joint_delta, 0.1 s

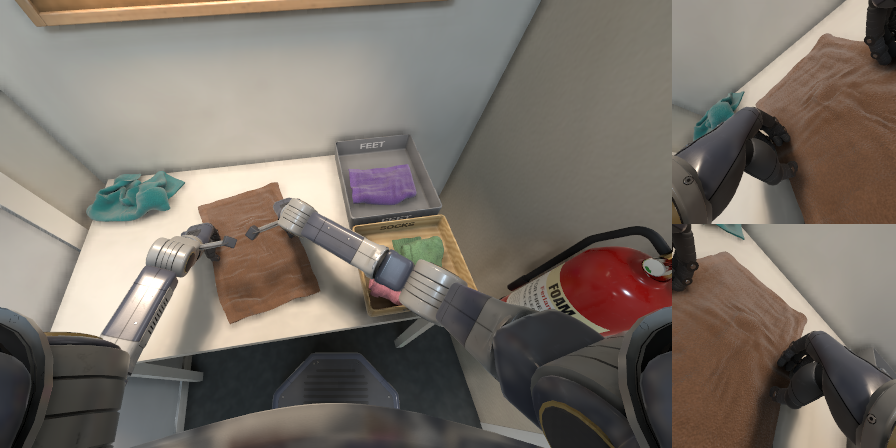R joints -18 38 -47 54 3 -51 40, 521 145 818, 3 2 -100, 91 41 3, 33, tips 14 19 125, 21 66 126, 4 67 125, -13 68 121, -27 68 109. L joints -79 -33 72 95 12 -49 31, 447 338 817, 3 1 -100, -96 -26 -3, 32, tips 15 -21 124, 21 -67 126, 4 -69 125, -13 -66 122, -27 -71 109. Torso joints 661. Base. Head 0 58. Camera 99 1 1508, 53 0 -85, 0 -100 0

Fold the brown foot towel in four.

R499498499494496507503488t501506500i500493500m500495500r500495500l500495500 L500501500496499503500497t500502500i500506499m500504500r500506500l500505500 B500500500
